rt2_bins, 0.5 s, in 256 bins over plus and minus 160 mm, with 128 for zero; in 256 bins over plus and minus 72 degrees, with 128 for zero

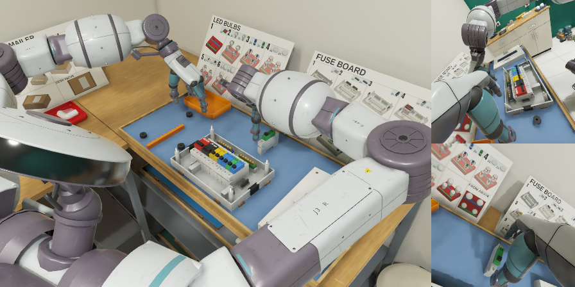R 828 -96 102, 0 -1 -100, 92 -39 1, 64, tips 21 1 153, 21 115 155, 9 55 93. L 764 155 171, 0 0 -100, 7 100 0, 60, tips 22 -2 153, 21 -112 155, 9 -54 92. Camera -44 -398 824, 66 38 -65, 46 -89 -6

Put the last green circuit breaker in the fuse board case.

0 128 128 103 128 128 128 148 128 136 128 127 120 128 128 128 128 128 128 128 128 128 128 124 128 128 128 128 128 128 128 128 128
